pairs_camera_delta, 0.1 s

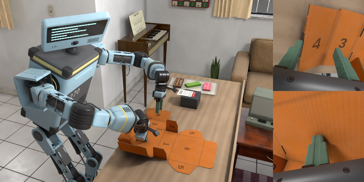R 49 262 1464, 16 61 77, -30 78 -55, 0. L 137 114 1656, -7 97 24, -34 21 -92, 60. Base. Camera 935, -2 -88 -47

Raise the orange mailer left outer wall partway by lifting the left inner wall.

R: position x=-1 y=+6 z=+5 rotation rx=+0.1 ry=-0.3 rz=+0.2 grip=+1 | L: position x=-6 y=-12 z=-24 rotation rx=-9.6 ry=-1.4 rz=+3.4 grip=-1 | base forward=+0 left=+0 turn_left=+0.0
